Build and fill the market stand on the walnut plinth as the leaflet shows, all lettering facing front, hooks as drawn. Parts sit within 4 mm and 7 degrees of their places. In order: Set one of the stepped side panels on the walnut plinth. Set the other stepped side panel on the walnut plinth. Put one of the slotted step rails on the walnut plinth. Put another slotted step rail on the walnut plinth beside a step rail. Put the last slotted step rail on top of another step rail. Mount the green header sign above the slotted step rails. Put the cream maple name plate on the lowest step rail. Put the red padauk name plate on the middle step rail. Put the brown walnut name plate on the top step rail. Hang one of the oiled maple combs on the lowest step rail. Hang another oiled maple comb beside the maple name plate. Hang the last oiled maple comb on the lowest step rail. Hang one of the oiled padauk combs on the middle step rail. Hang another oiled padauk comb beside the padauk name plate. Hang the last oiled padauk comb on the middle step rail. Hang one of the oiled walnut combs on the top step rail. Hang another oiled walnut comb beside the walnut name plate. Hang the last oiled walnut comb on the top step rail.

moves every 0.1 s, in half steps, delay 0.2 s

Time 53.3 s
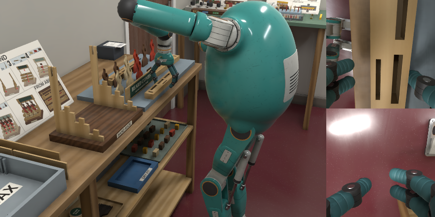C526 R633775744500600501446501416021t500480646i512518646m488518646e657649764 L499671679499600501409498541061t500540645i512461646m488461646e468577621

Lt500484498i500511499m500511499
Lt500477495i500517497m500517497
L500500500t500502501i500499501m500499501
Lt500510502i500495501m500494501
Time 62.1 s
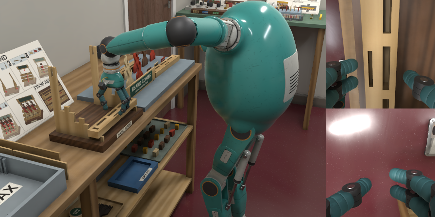C526 R633775744500600501446501416021t500480646i512518646m488518646e657649764 L453657587498600501412498548054t500536645i512465647m488465646e512578544

L526464548500538500500
L526464548500538500500e493504503
L526466548500538500500
L524468548500540500500
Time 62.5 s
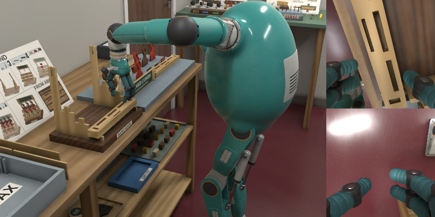C526 R633776744500600501446501416021t500480646i512518646m488518646e657649764 L459648597498600501429498570054t500536645i512465647m488465646e512578544

L521470550499538498500
L515474552499538498500
L511478554500538500500
L510482554500538500500
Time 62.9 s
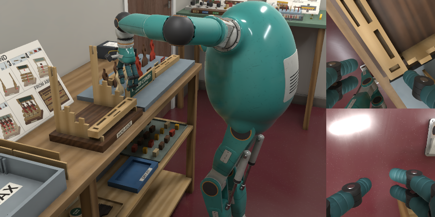C526 R633775744500600501446501416021t500480646i512518646m488518646e657649764 L464641608498600501452498588054t500536645i512465647m488465646e507576547

L506486556500538500500
L500490558500538500500
L497494560500538500500
L495498561500538500500
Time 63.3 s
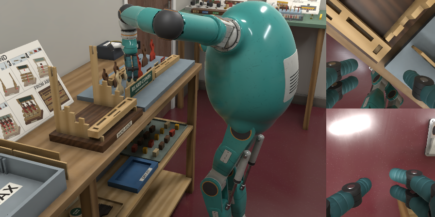C526 R633775744500600501446501416021t500480646i512518646m488518646e657649764 L466638620498600501480499598054t500536645i512465647m488465646e499573554

L491500562500538500500
L489502563500538500500e457478552
L489502563500538500500e462478555
L492502564500538500500
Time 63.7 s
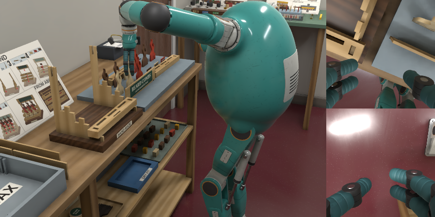C526 R633775744500600501446501416021t500480646i512518646m488518646e657649764 L465637634498600501509500600054t500536645i512465647m488465646e489569565

L491504562500538500500
L489500563503538501500
L491502562500538500500
L491502562500538500500
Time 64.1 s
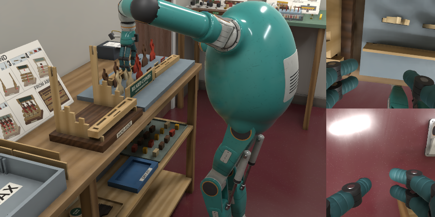C526 R633775744500600501446501416021t500480646i512518646m488518646e657649764 L463637648499600501538500593054t500536645i512465647m488465646e481566578

L489502563500538500500
L489502563501538502500
L489502563501538502500
L489500563500538500500e484498561
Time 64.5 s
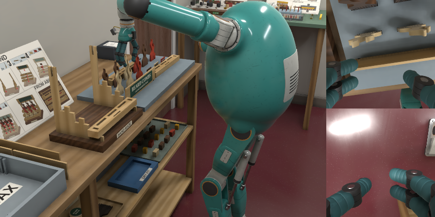C526 R633775744500600501446501416021t500480646i512518646m488518646e657649764 L461638662499600501563500578054t500536645i512465647m488465646e475566591

L491500562500538500500e487498562
L491502562501538502500
L491504562500538500500
L489502563500538500500
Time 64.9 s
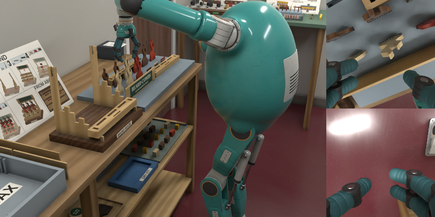C526 R633775744500600501446501416021t500480646i512518646m488518646e657649764 L458638676499600501583501556054t500536645i512465647m488465646e472566605

L489500563501538502500
L489502563501538502500
L491502562500538500500
L491502562500538500500
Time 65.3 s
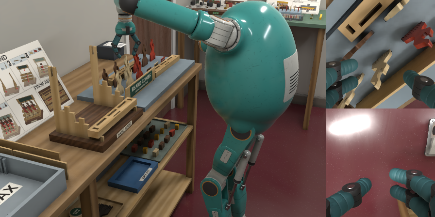C526 R633775744500600501446501416021t500480646i512518646m488518646e657649764 L456638690498600501596501530054t500536645i512465647m488465646e470569618

L490502565501538502500
L490502565501538502500
L491506562500538500500
L489514563500538500500
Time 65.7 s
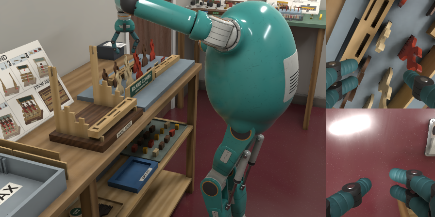C526 R633775744500600501446501416021t500480646i512518646m488518646e657649764 L454639704499600501600501501054t500536645i512465647m488465646e471573632

L489534563501538502500
L490554560501536502500
L491574547501528502500
L494584533501520502500e510546541
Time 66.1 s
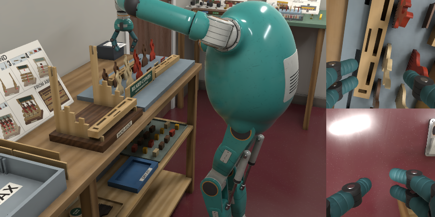C526 R633775744500600501446501416021t500480646i512518646m488518646e657649764 L452644717499600501596501472054t500536645i512465647m488465646e474581647

L496570517
L500546504
L500524500500500500500
L500510500500502500500
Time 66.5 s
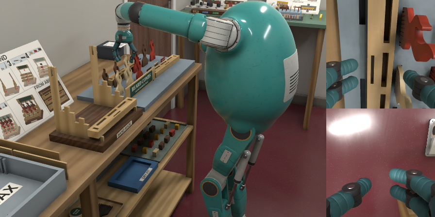C526 R633776744500600501446501416021t500480646i512518646m488518646e657649764 L451660724499600501592502461054t500536645i512465647m488465646e475589653

hold
hold
L499516498499498498500
L499534498
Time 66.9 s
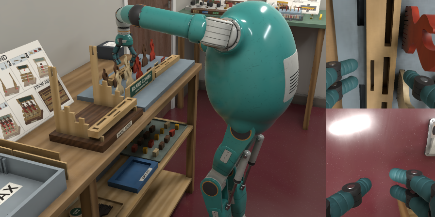C526 R633775744500600501446501416021t500480646i512518646m488518646e657649764 L451662724498600501592502460054t500536645i512465647m488465646e475590653

L502542499499500498500
L500536500
L500522500
hold
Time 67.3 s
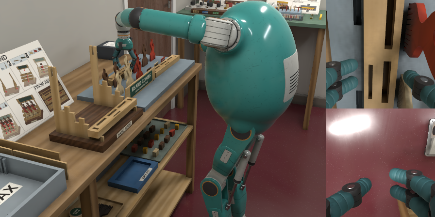C526 R633776744500600501446501416021t500480646i512518646m488518646e657649764 L451669723500600501592500461054t500536645i512465647m488465646e476595654

hold
Lt500497500i500504500m500504500
Lt500496500i500505500m500505500
Lt500496500i500505500
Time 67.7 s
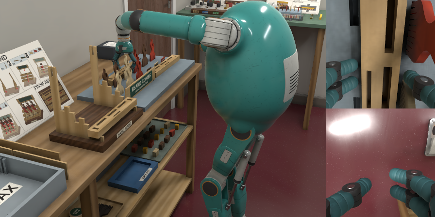C526 R633775744500600501446501416021t500480646i512518646m488518646e657649764 L451671723500600501592501461053t500535645i512466647m488466646e476595655

Lt500496500i500505500m500505500
Lt500496500i500505500m500505500
Lt500496500i500505500m500505500
Lt500496500i500499500m500505500
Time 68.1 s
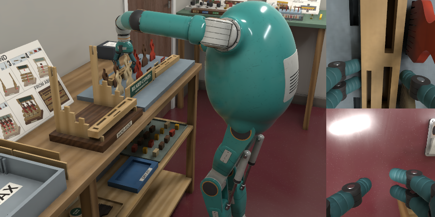C526 R633775744500600501446501416021t500480646i512518646m488518646e657649764 L451671723500600501592501461042t500530645i512472647m488472646e476595655

Li500503499m500503499
Lt500488497i500511497m500509498
Lt500479493i500517495m500516495
L500496500t500477492i500518495m500518495
L500480500t500477491i500519494m500519494
L500458500t500477492
L500430500i500519495
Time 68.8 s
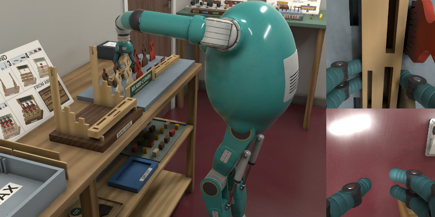C526 R633776744500600501446501416021t500480646i512518646m488518646e657649764 L451670723500600501592500461036t500527645i512474646m488474646e476595654

L500408500
L500394500
L499392498499498498500
L498398486499490498500
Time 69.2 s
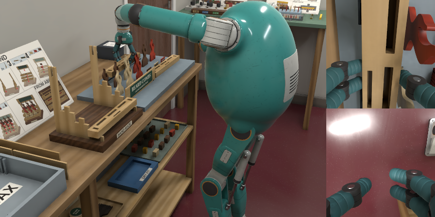C526 R633775744500600501446501416021t500480646i512518646m488518646e657649764 L451653723500600501592501461036t500527645i512474646m488474646e476585653

L496412469500482500500
L496440454500472500500
L495466446500464500500
L496478443500462500500e489470442
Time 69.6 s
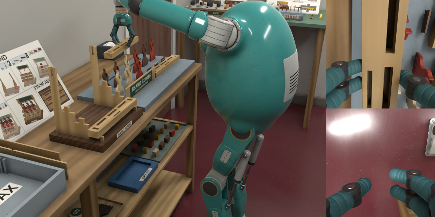C526 R633776744500600501446501416021t500480646i512518646m488518646e657649764 L450633719500600502595501470036t500527645i512474647m488474646e475575646

L496478443500462500500
L496478443499462498500
L495480441497462499500
L496476443500462500500
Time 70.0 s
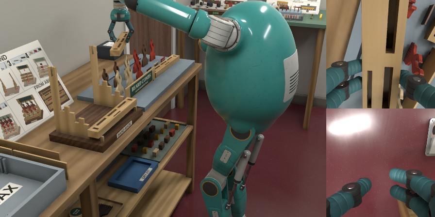C526 R633775744500600501446501416021t500480646i512518646m488518646e657649764 L449628706499600502600501498036t500527645i512474647m488474646e473569633

L496476443500462500500
L495478441499462498500
L496478443499462498500
L496478443500462500500
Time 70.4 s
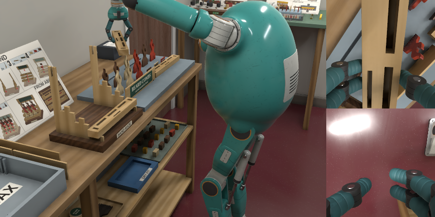C526 R633775744500600501446501416021t500480646i512518646m488518646e657649764 L448623694499600501596500527036t500527645i512474647m488474646e472565621

L495478441500462500500
L495476441500462500500e510482450
L495476441497462499500e512482452
L496478443497462499500e513486453
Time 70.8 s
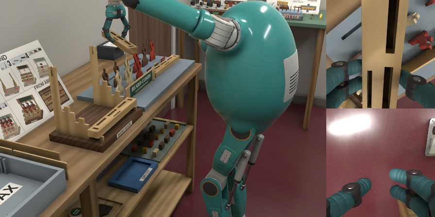C526 R633775744500600501446501416021t500480646i512518646m488518646e657649764 L447618681499600502584500554036t500527645i512474647m488474646e474562608

L496478443500462500500
L496474443500464500500
L495478441499464498500
L496478443500462500500
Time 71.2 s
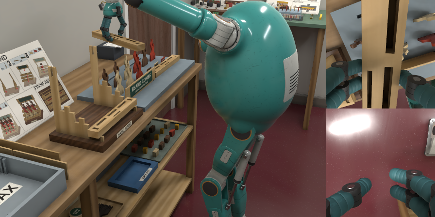C526 R633775744500600501446501416021t500480646i512518646m488518646e657649764 L446614668499600502565499576036t500527645i512474647m488474646e477559598

L496476443500462500500
L496478443497462499500
L496478443498462501500
L496478443500462500500
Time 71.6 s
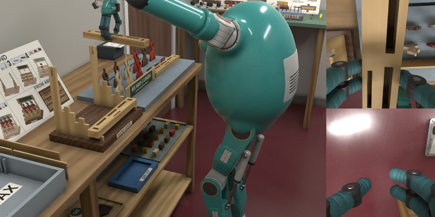C526 R633775744500600501446501416021t500480646i512518646m488518646e657649764 L445609655499600501541499591036t500527645i512474647m488474646e480559588

L496476443500462500500
L496476443500462500500
L496478443500462500500
L496478443499464498500e521498467
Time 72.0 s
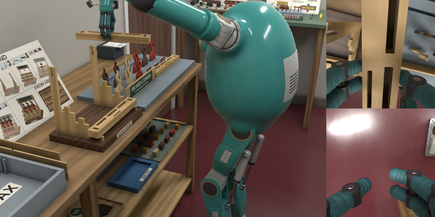C526 R633775744500600501446501416021t500480646i512518646m488518646e657649764 L444604643499600501513499599036t500527645i512474647m488474646e484560579

L496478443499464498500
L496480443500462500500
L495488441498462501500
L496502443498462501500
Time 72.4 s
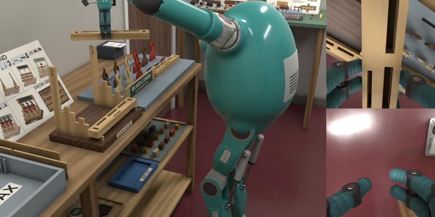C526 R633775744500600501446501416021t500480646i512518646m488518646e657649764 L443599630499600501484499599036t500527645i512474647m488474646e489560572

L494520444500462500500
L494542444500462500500
L493558442500462500500
L495570441499462498500
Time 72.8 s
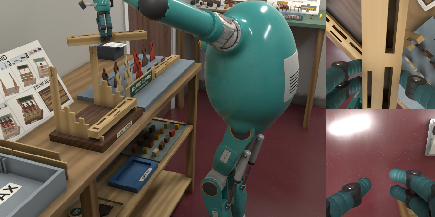C526 R633776744500600501446501416021t500480646i512518646m488518646e657649764 L442602617499600501456499590036t500527645i512474647m488474646e493565564

L496576443500462500500
L495578446500464500500
L494578444500464500500
L493580442500462500500
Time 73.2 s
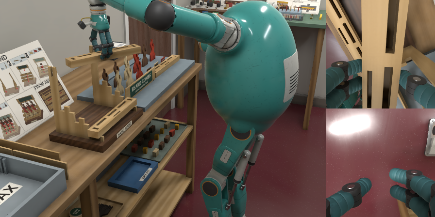C526 R633775744500600501446501416021t500480646i512518646m488518646e657649764 L441618605499600500432499573036t500527645i512474647m488474646e498571556

L496578443500462500500
L496576448500464500500
L495570452500468500500
L498556468501480502500
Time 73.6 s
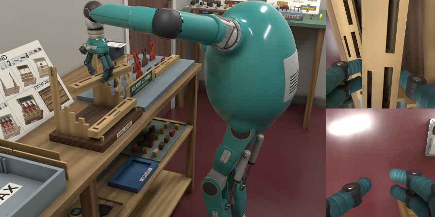C526 R633775744500600501446501416021t500480646i512518646m488518646e657649764 L439636592499600500414499551036t500527645i512474647m488474646e502575551

L500540485501490502500
L501522497
hold
hold
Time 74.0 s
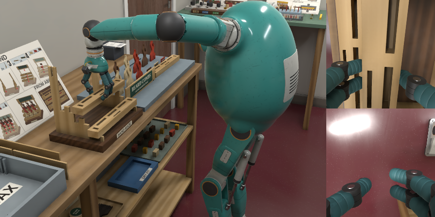C526 R633775744500600501446501416021t500480646i512518646m488518646e657649764 L439647586499600500408499539036t500527645i512474647m488474646e503576550

hold
hold
R494498502501500502500 L500502500
L500508500499500498500
L500510500
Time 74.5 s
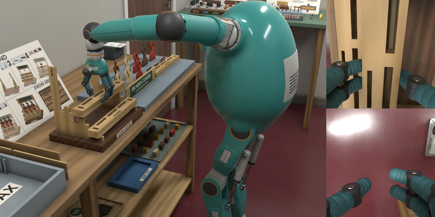C526 R633775744500600501446501416021t500480646i512518646m488518646e657649764 L439647587499600500408499539036t500527645i512474647m488474646e503576550

L500508500
L498504501
L498502501
L498502501500498500500
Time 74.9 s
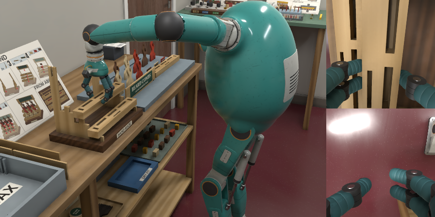C526 R632775744500600501446501416021t500480646i512518646m488518646e658649764 L439649587499600500408500539036t500527645i512474647m488474646e502576551

L500502500
hold
L502502499
L500502500502500499500
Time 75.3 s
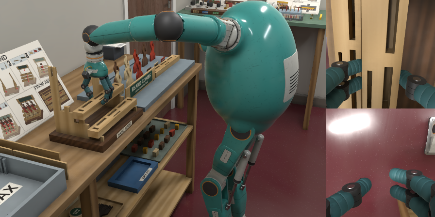C526 R632775744500600501446501416021t500480646i512518646m488518646e657649764 L438650587499600500408500538036t500527645i512474647m488474646e502576551

L500502500
L498502501502502499500
L498502501
L500502500
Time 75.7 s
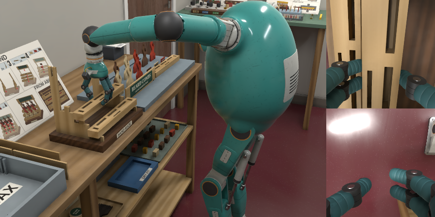C526 R632775744500600501446501416021t500480646i512518646m488518646e658649764 L438651587500600501408500538036t500527645i512474647m488474646e502576551

L502504499502500499500
hold
hold
hold
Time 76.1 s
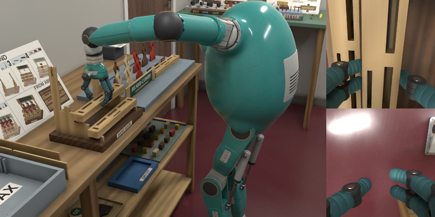C526 R632775744500600501446501416021t500480646i512518646m488518646e657649764 L438652587500600502408500539036t500527645i512474647m488474646e502576551

hold
hold
L500502500
hold
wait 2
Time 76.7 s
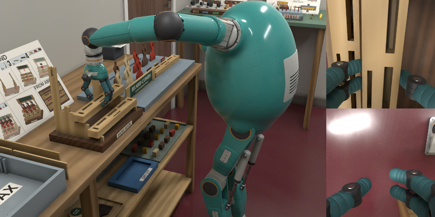C526 R632775744500600501446501416021t500480646i512518646m488518646e657649764 L438652587500600502408500539036t500527645i512474647m488474646e502576551

L500506500
L500514500
L500516500
L498514501t500482494i500514496m500514496
Lt500494499i500505499m500505499
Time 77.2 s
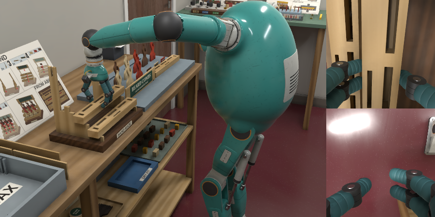C526 R632775744500600501446501416021t500480646i512518646m488518646e657649764 L438654587500600502408500539036t500527645i512474647m488474646e501576551

Lt500501500i500499500m500499500
Lt500502500i500498500m500498500
Lt500503500i500497500m500497500
Lt500504500i500496500m500496500
Lt500506500i500493500m500494500
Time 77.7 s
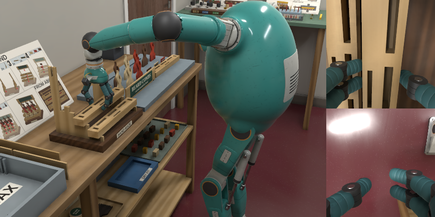C526 R632775744500600501446501416021t500480646i512518646m488518646e657649764 L438655587500600502408500539041t500530645i512472647m488472647e501576552

Li500495500
hold
Lm500498500
L502498499
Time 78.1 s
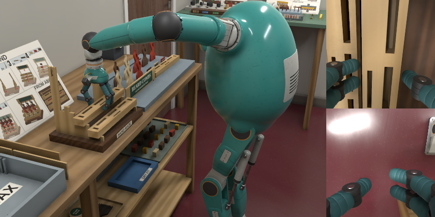C526 R632775744500600501446501416021t500480646i512518646m488518646e658649764 L438655587500600502408500539053t500535645i512466647m488466647e501576552

L502482499
L501464502
L509446516498500501500
L519438535
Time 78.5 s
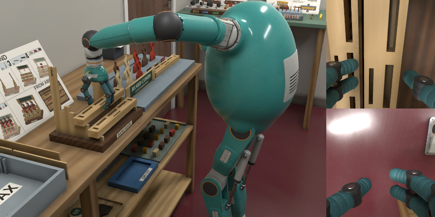C526 R632775744500600501446501416021t500480646i512518646m488518646e657649764 L438652587500600502408499539053t500536645i512466647m488465646e502576551

L533454560
L546478580
L551496592
L550506594
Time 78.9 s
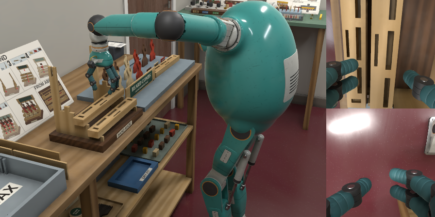C526 R632775744500600501446501416021t500480646i512518646m488518646e658649764 L445642599500600501408499539054t500536645i512466647m488465646e502575551

L550510594502502499500
L551510592
L551508592e463484541
L552510593
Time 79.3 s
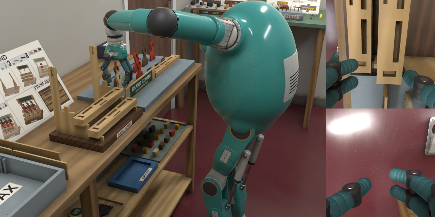C526 R632775744500600501446501416021t500480646i512518646m488518646e657649764 L457644619500600501408499540054t500536645i512466647m488465646e496573557

L550508594
L551510592
L551510592
L551510592500502500500e454482584
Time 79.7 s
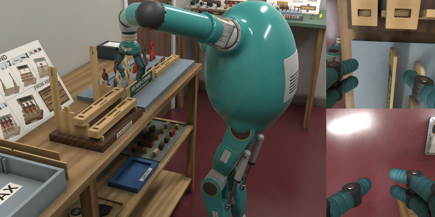C526 R632775744500600501446501416021t500480646i512518646m488518646e657649764 L468646640500600501408499540054t500536645i512466647m488465646e486569569

L551510592e458480593
L551508592e464484595
R500500500 L550508594e468490600
L549510592e476492603
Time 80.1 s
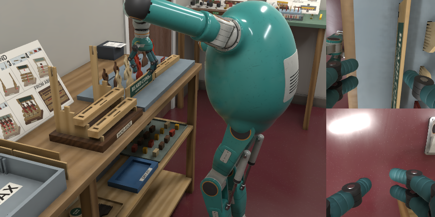C526 R632775744500600501446501416021t500480646i512518646m488518646e657649764 L479648660500600500409500540054t500536645i512466647m488465646e476566589

L549510592502502499500e483494605
L549510592e490498606
L548512595e497502607
L542510597e506504608
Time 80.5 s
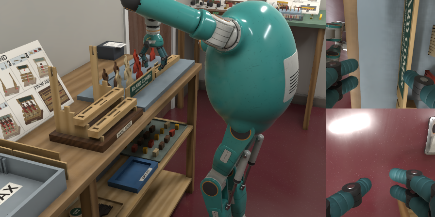C526 R633775744500600501446501416021t500480646i512518646m488518646e657649764 L490650681500600501409500541054t500536645i512466647m488465646e472565613

L538512597
L534514598
L528514599
L522516601502502499500
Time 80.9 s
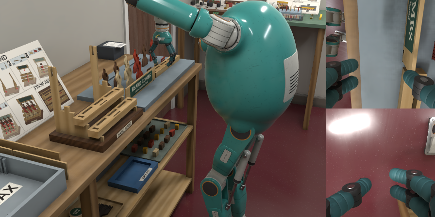C526 R632775744500600501446501416021t500480646i512518646m488518646e657649764 L499653702500600501409500541054t500536645i512466647m488465646e475567637

L517518603
L512520603
L508520603501500502500
L503520602
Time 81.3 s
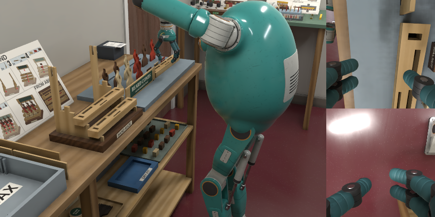C526 R632775744500600501446501416021t500480646i512518646m488518646e657649764 L504656725501600501409501542054t500536645i512466647m488465646e482574657

L502518599
L501518591503502501500
L500514567
L500508543
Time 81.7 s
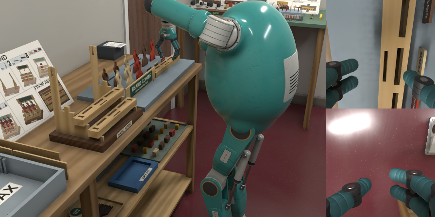C526 R632775744500600501446501416021t500480646i512518646m488518646e657649764 L504661746501600500409501542054t500536645i512466647m488465646e493584674

L498502520
R500500500
L498500501
hold
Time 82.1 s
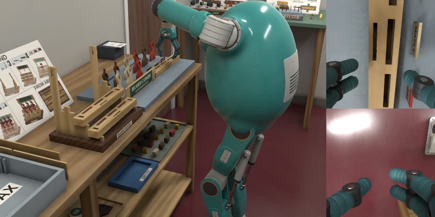C526 R632775744500600501446501416021t500480646i512518646m488518646e657649764 L504662752501600501410500543054t500536645i512466647m488465646e498587679

L500502500
L496518502501500502500
L494534502499500503500
L497540503
L499536503
